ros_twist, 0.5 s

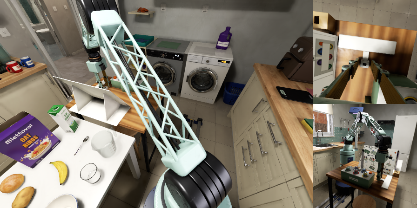R 992 -143 33, 0 0 -100, 42 -91 0, 51. Base. Camera 39 152 659, 52 -51 -69, -70 -71 0

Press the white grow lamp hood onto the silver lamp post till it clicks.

twist: {linear: {x: 0.000, y: 0.000, z: -0.011}, angular: {x: 0.00, y: 0.00, z: 0.02}}
gripper: {position: 0.023}
cmd_vel: {linear: {x: 0.000, y: 0.000}, angular: {z: 0.000}}
